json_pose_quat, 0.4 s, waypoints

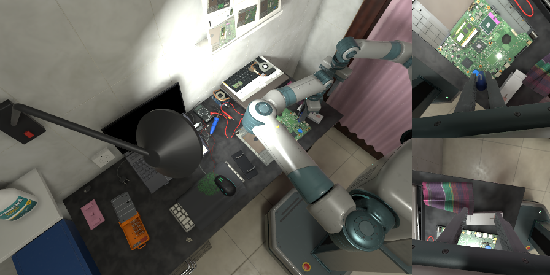R 497 -349 148, 0 0 -100, -100 1 0, 61. L 472 -161 117, 0 0 -100, 76 -65 0, 20. Base. Camera 252 577 1131, 39 -27 -88, -65 -76 -5
{"right": {"position": [0.497, -0.349, 0.148], "rotation": [0.001, -0.704, 0.710, 0.002], "gripper": 0.061}, "left": {"position": [0.472, -0.161, 0.117], "rotation": [0.002, 0.909, 0.416, 0.000], "gripper": 0.020}, "base": [0.000, 0.000, 0.000]}

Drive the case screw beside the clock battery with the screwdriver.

{"left": {"position": [0.471, -0.157, 0.123], "gripper": 0.000}}
